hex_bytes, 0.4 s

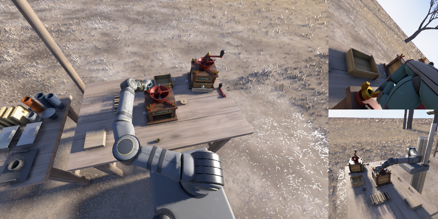R -100 580 580, 14 97 22, 53 -26 81, 0, tips 18 37 68, 14 42 105, 5 37 62. Base. Head -11 54. Camera 1525, 0 81 58, 100 0 0

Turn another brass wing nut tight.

8986FA7C5800800800FFF80080080080D7F67F0800800800800800800800800
